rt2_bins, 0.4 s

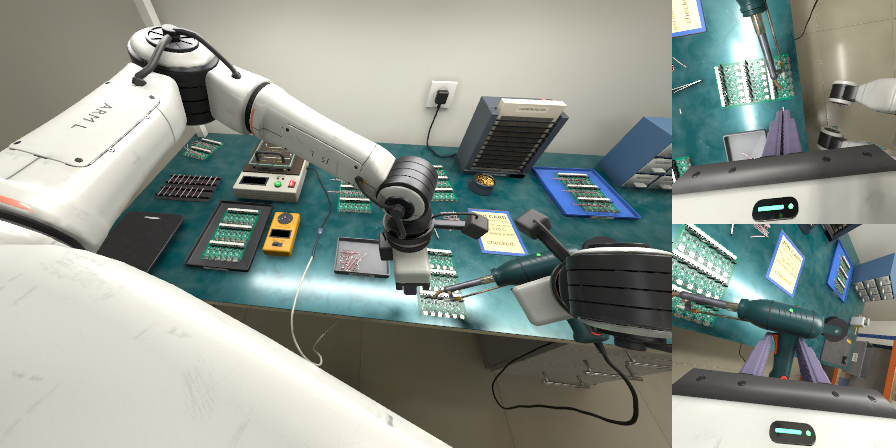R 462 -212 143, 56 -32 -76, 43 -67 60, 44. L 397 2 70, 8 -22 -97, -93 -36 0, 1. Base. Head 27 50. Camera 139 34 519, 57 29 -76, 45 -89 0

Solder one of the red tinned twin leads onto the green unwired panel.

0 128 128 128 128 128 128 178 130 110 116 128 128 128 250 128 128 128 128 128
